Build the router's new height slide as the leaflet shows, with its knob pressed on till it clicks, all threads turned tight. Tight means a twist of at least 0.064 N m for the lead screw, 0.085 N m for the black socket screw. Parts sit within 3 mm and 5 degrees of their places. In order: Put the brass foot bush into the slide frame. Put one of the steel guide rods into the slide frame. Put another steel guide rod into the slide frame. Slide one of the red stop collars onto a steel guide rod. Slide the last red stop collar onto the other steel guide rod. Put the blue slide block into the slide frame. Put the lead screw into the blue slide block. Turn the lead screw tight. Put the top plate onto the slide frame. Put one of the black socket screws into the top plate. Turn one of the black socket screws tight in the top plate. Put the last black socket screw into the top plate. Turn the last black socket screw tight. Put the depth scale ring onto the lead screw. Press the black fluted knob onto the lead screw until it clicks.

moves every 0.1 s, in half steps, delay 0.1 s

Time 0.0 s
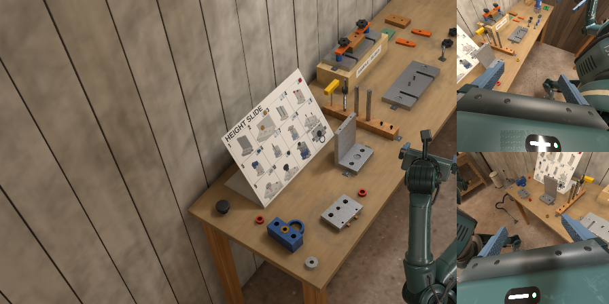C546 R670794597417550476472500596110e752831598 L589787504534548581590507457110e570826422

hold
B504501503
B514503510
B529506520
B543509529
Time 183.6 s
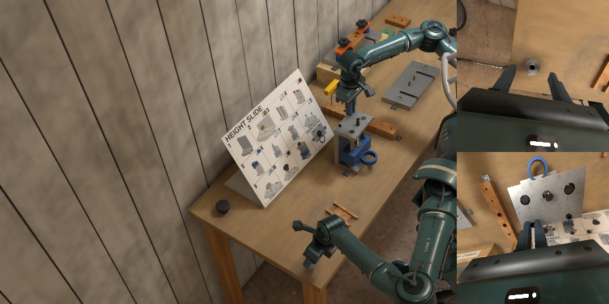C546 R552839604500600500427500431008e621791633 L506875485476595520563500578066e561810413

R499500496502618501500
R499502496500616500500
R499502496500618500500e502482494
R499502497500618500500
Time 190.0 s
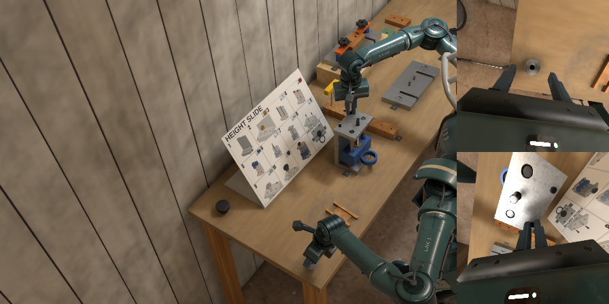C546 R552839604500600501400500498008e621788632 L506874485476595520563500578066e561809413

R499502497502616501500
R499502497502616501500
R499502497500616500500
R499502497499616502500e504482495
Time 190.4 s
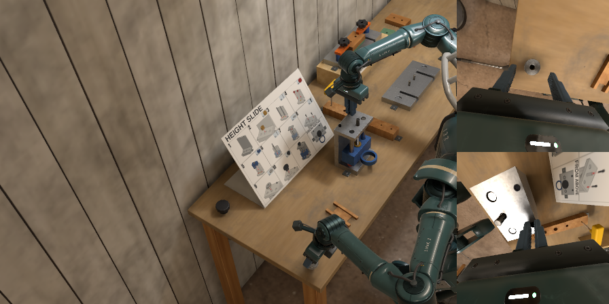C546 R552839604500600501439500580008e621784631 L506874485476595520563500578066e561810413

R499502497501618503500
R499502497502616501500
R501502498502616501500
R501502498500616500500e502476488
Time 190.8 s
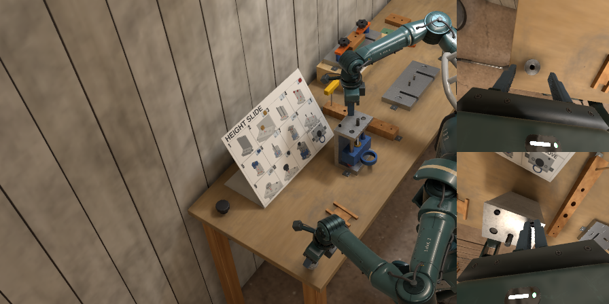C546 R552839604500600500519500598008e622781630 L506874485476595520563500578066e561810413

R501504498500616500500
R500504500500616500500
R500504500502618501500
R500504500502616501500
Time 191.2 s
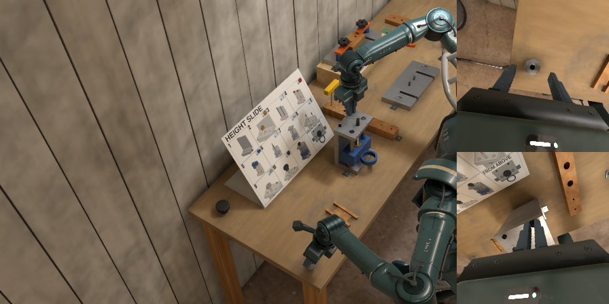C546 R552839604500600500585500552008e622776627 L506875485476595520563500578066e561810413

R500504500501616498500
R500504500500616500500e498474480
R500504500502618501500
R500504500502618501500
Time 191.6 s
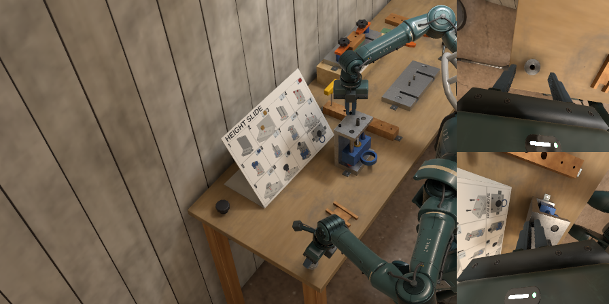C546 R552839604500600500596500472008e623771624 L506874485476595520563500578066e561810413

R502504501500608500500
R502504501500570500500
R502504501501528498500
hold
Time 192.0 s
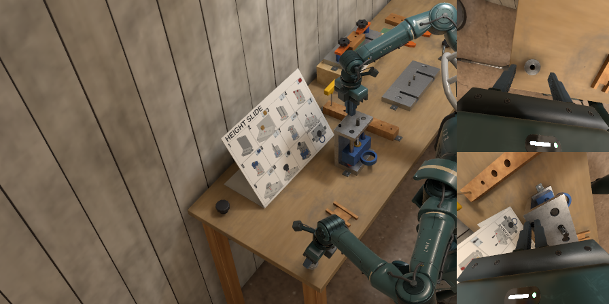C546 R552839604499600500554500416008e623767620 L506875485476595520563500578066e561810413

hold
R500500500500500500500
hold
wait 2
R500502500500452500510
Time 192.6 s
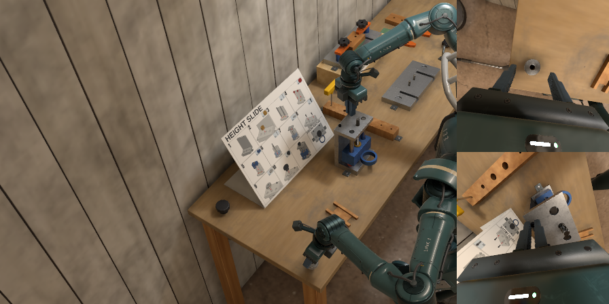C546 R552839604500600500552500414008e623766620 L506875485476595520563500578066e561810413

R500502500498404499509
R500504500498384499500
R500500500500384500500
R501500498500384500500
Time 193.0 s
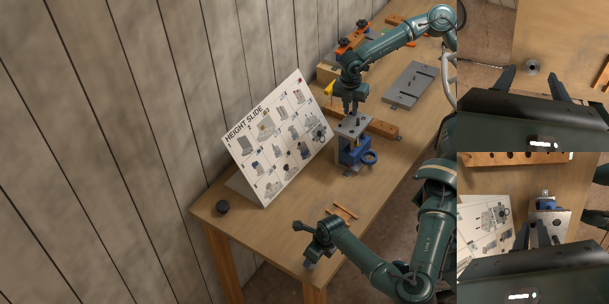C546 R552839604500600500588500453017e622770623 L506874485476595520563500578066e561810413

R500500500498382499500
R500500500498384499500
R500500500500384500500e499518510
R501500498500384500500
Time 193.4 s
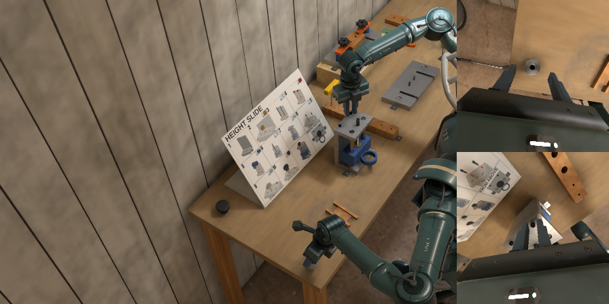C546 R552839604500600500594500533017e622776627 L506875485476595520563500578066e561810413

R500500500498382499500
R499500502498382499500
R499500502500384500500
R501500498500384500500e498514506
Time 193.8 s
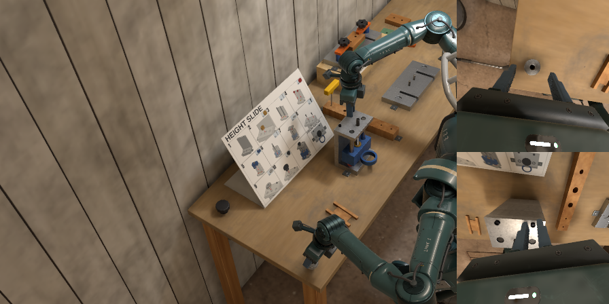C546 R552839604500600500538500593017e622780629 L506875485476595520563500578066e561810413

R501500498498384499500
R498500499498384499500
R500500500498384499500
R500500500500384500500
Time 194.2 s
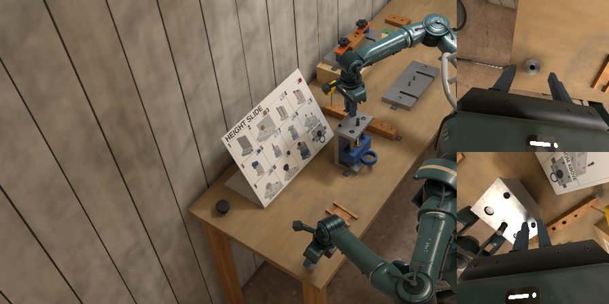C546 R552839604500600500457500590017e621784631 L506874485476595520563500578066e561810413

R500500500500384500500e499512504
R500500500500384500500
R500500500498382499500
R500500500498382499500
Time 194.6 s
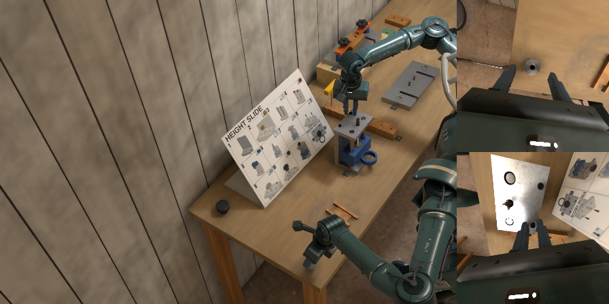C546 R552839604500600501402500519017e621787632 L506875485476595520563500578066e561810413

R500500500498384499500
R500500500500384500500e497508501
R500500500500384500500
R500498500500382500500
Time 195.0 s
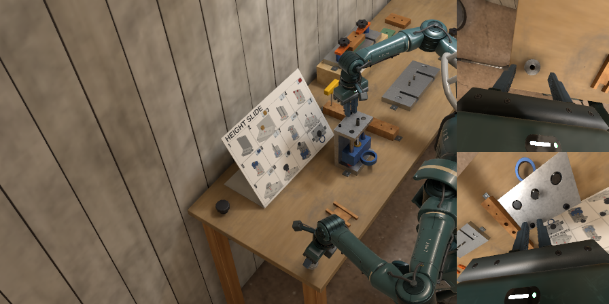C546 R552839604500600500420500440017e621790633 L506875485476595520563500578066e561810413

R500500500499382497500
R500500500499384497500
R499500497500400500483
R500500500499474502500
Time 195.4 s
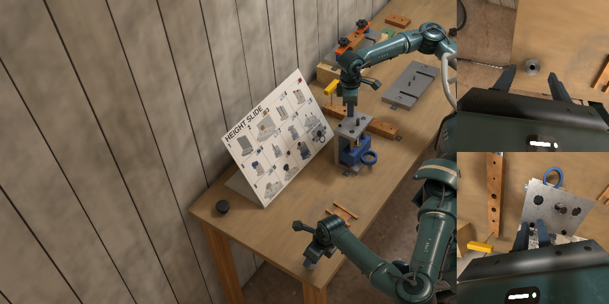C546 R552839604500600500481500402017e620793633 L506875485476595520563500578066e562810413

R500500500500556500500e503488499
R501500496500602500500
R501500496502612501500
R501500496500614500500
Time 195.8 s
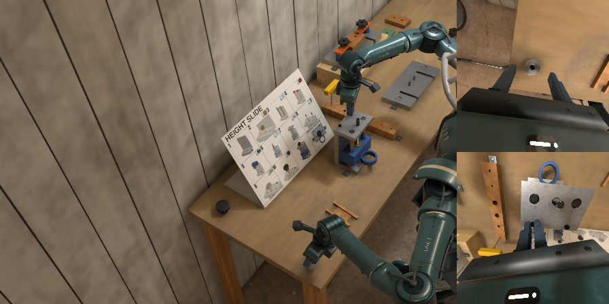C546 R552839604500600500455500411007e620792633 L506874485476595520563500578066e561810413

R501500496500612500500
R501500496500614500500
R499500496500612500500e502482494
R499500496500612500500
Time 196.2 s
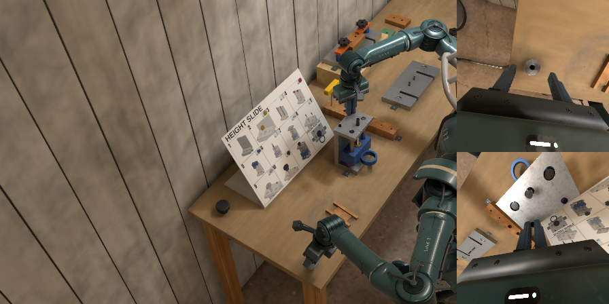C546 R552839604500600500404500471007e621790633 L506875485476595520563500578066e561810413

R499500496500614500500
R499502496500614500500
R499502496502612501500
R499502496502614501500
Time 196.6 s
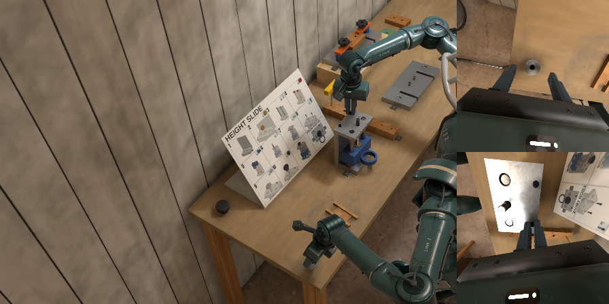C546 R552839604500600500408500539007e621787632 L506874485476595520563500578066e561810413

R499502497500614500500e502480494
R499502497499614502500
R499502497501612503500
R499502497502612501500
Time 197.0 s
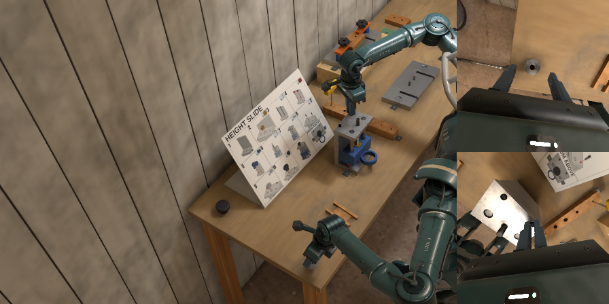C546 R552839604500600500473500596007e622783631 L506874485476595520563500578066e561809413

R499502497500612500500
R499502497500612500500
R498502499502612501500e502476488
R498502499502612501500
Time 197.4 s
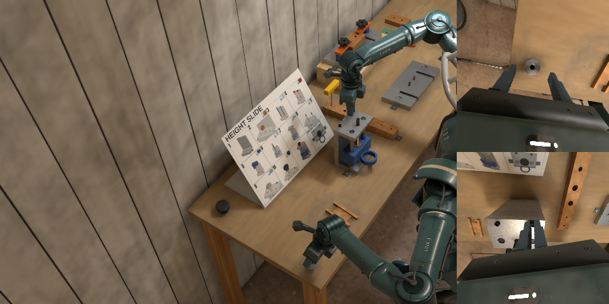C546 R552839604500600500551500586007e622780630 L506874485476595520563500578066e561809413

R498502499502610501500
R500502500502610501500
R500502500502612501500
R500502500502612501500e501474484
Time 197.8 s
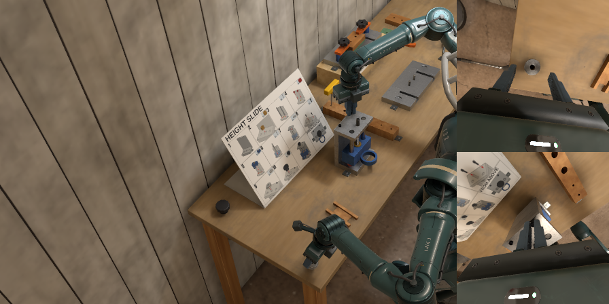C546 R552839604500600500597500524007e622776627 L506875485476595520563500578066e561809413

R500502500500612500500
R499502502501614498500
R501502503501610498500
R501502503503590499500
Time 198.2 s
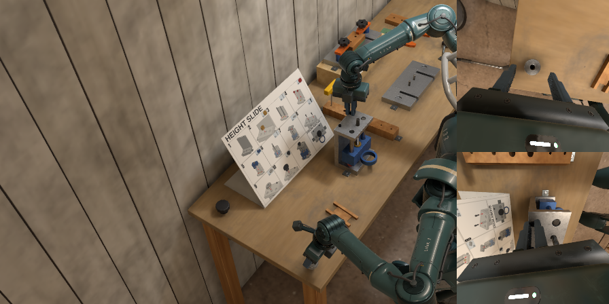C546 R552839604500600500585500448008e622771624 L506875485476595520563500578066e561809413

R502502501500568500500
R502502501500542500500
R502502501500526500500
hold
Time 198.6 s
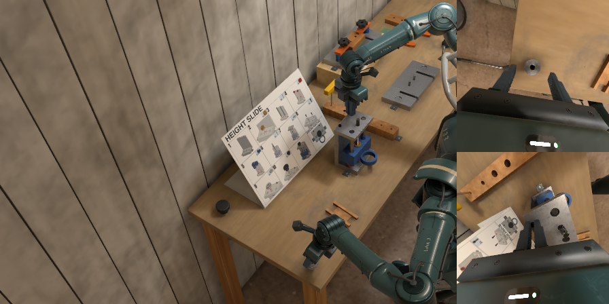C546 R552839604499600500556501417007e623768622 L506875485476595520563500578066e561809413

hold
hold
L497516503
L494532505
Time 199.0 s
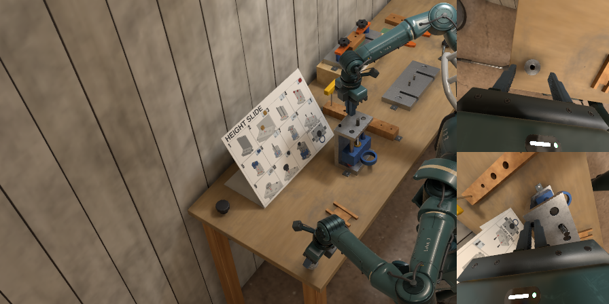C546 R552839604499600500553500415007e623767621 L506875485476595520563500578066e561809413

L492538506
L492534506499498502488
L494530506
L494524505500500500500
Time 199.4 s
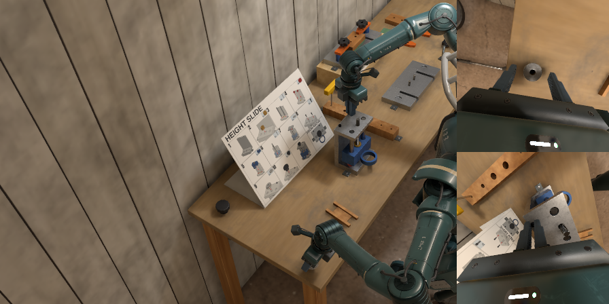C546 R552839604500600500553500415007e623767621 L504882486475595519563501578061e558809415

hold
L500504500
L500500500
hold
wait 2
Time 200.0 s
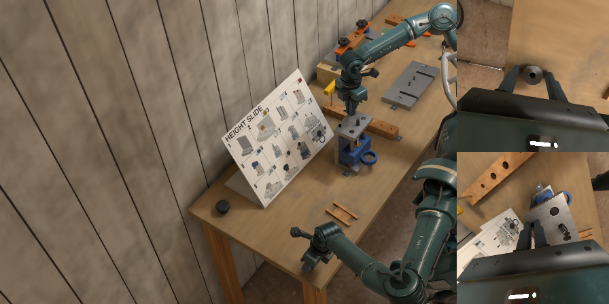C546 R552839604499600500553500415007e623767621 L504885487475595520563500578054e556809416

R500502500501500498510 L500500500500500500460
L500500500500500500460
R500502500500500500500 L500500500500500500460
R500500500 L500500500500500500460
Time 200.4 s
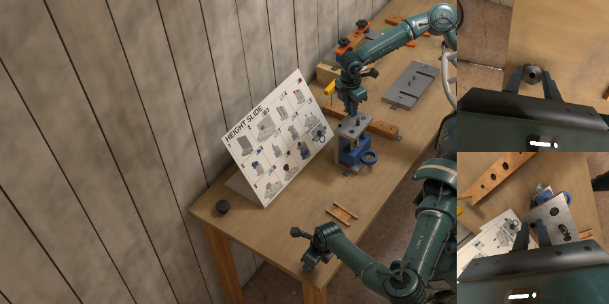C546 R552839604500600500552500415017e622768621 L504885487475595520563500578039e556809416

hold
hold
R500500500500474500500 L500490500
R500500500498430499500 L500474500
R500500500498398499500 L505456516500504500500
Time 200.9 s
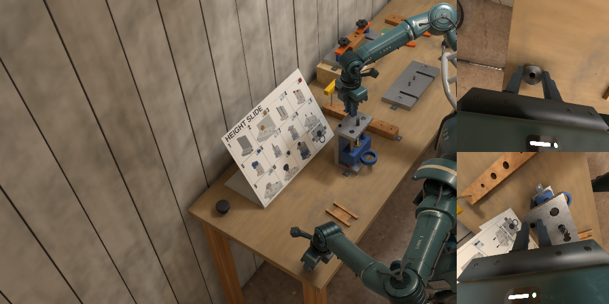C546 R552839604500600500554500416017e622768622 L504885487475595520563500578039e556809416

R500498500498386499500 L513444544500510500500
R500498500500384500500e500520513 L522436570500514500500
R500500500500382500500 L528434584500516500500
R500492500500408500512 L533436588500518500500
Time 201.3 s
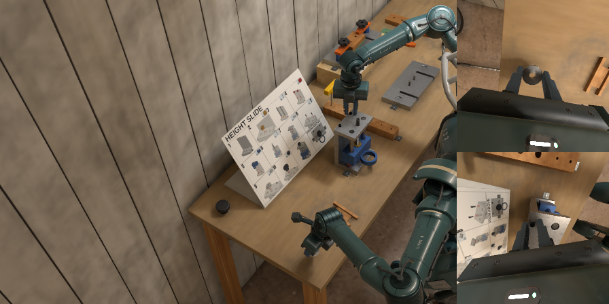C546 R552839604500600500598500482017e622773625 L506873495476595521567500574039e554810417

R498476499498454499500 L535438589500518500500
R499466502502480501527 L537440589500516500500
R502470507508480502500 L539444590500516500500
R507478519513474504500 L541444590500514500500e435484574
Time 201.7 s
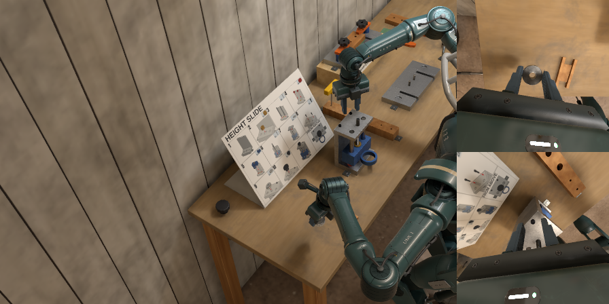C546 R552835604500600501597500525038e623774626 L513860513479595524576501565039e541810427

R510484528513470504500 L543448591500514500500e437474581
R517490539513468506500 L545450592500512500500e439474586
R526496552512468508500 L547454590500512500500e446476598
R531502560512468508500 L549456591501512498500e454472599
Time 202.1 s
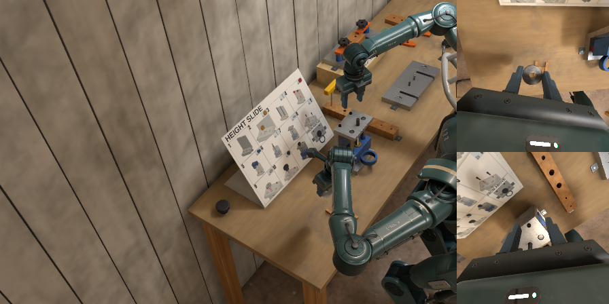C546 R553832608496600509591500542050e627771628 L521850530481595525581501558039e527806444

R538510566512468508500 L551456591500512500500
R540514567512468508500 L553460592502512501500
R540514567512468510500 L555462593502512501500
R537512562511468512500 L554464595500512500500
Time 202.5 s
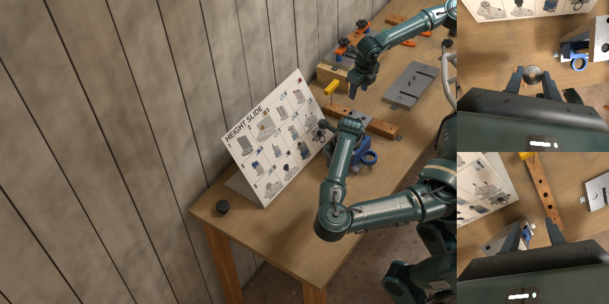C546 R561833623486598517577500564050e640773636 L533840552484595527586501550039e519799466

R535512555509470511500e571518529 L554466595500512500500
R529510547508474509500e560516521 L557472593500512500500
R521506534506480506500e546514514 L555476591502512501500
R512504521503488503500e529510509 L549480578503512499500
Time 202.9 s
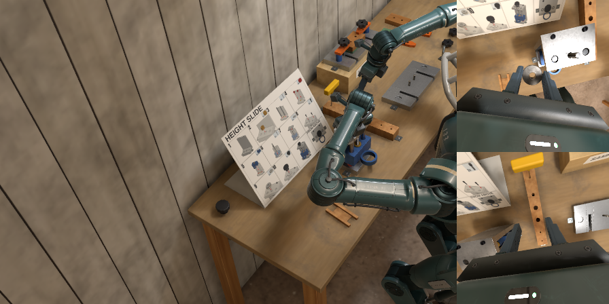C546 R569835635475595519561500579050e655777642 L545833571486595528590501543039e518793490

R506502508501494503500 L536484559503510499500
L520492536
L509496518500502500500
hold
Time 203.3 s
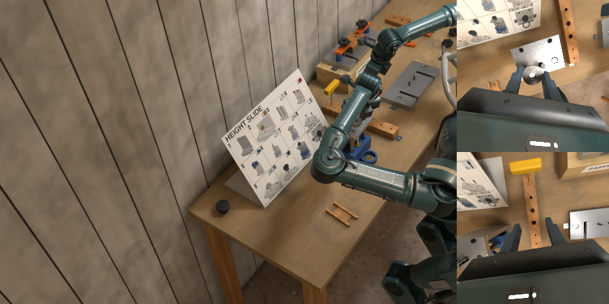C546 R570836637471594519556500583050e659778643 L553830584488595530593500536039e521790504

hold
L500500500
hold
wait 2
L508502521
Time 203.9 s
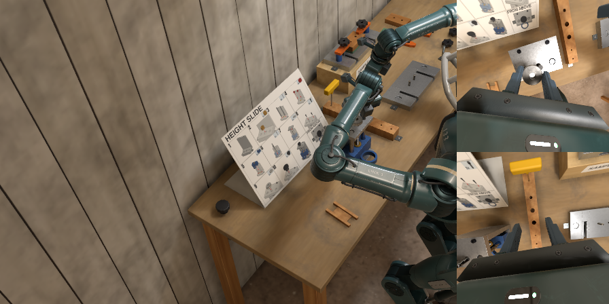C546 R570836637472594519556500583050e658778643 L553829585489595529593500536039e522790505

L515506538
L513512531
L505514512
L500516500501500498500
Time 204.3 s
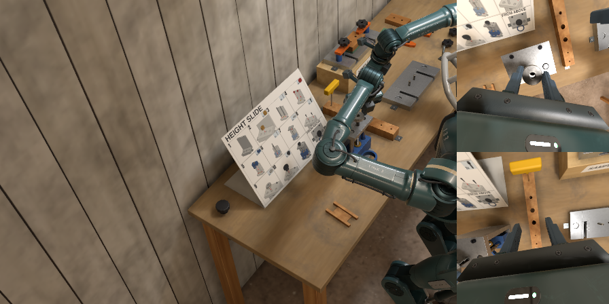C546 R570836637472594519556500583050e658778643 L555831591488595529593500536039e524790511

L500516500
L500510500
hold
R500500500
